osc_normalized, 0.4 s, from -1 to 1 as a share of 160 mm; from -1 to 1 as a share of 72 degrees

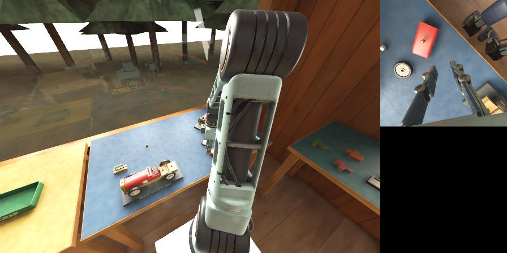R 363 -206 112, 0 1 -100, -85 53 1, 32. Base. Camera -4 97 677, 68 -34 -65, -45 -89 0

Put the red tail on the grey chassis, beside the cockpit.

[-0.019, -0.386, -0.097, -0.001, -0.005, -0.085, 0.53, 0.000, 0.000, 0.000]
